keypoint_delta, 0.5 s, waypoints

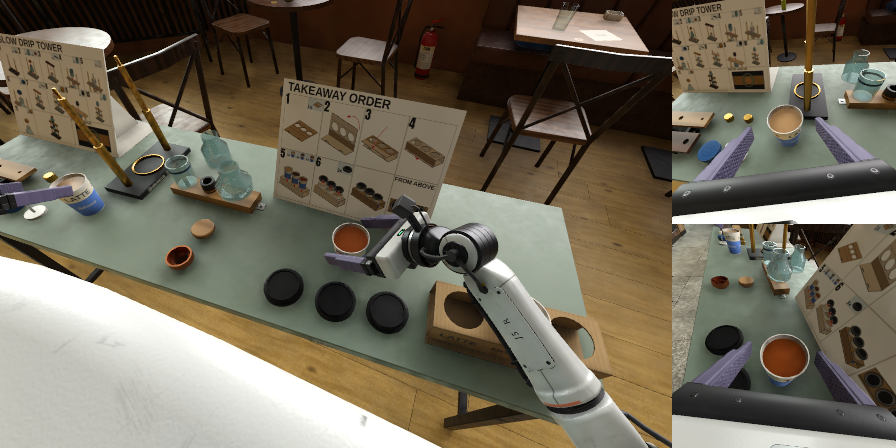R 30 493 347, -60 63 50, 64 1 77, 112. L -669 452 456, 7 58 81, 100 0 -8, 110. Base. Head 23 52. Camera 576, 0 78 62, 100 0 0

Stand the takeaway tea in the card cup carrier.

R499502500525500534475500471 L500500500 B500500500 E499500
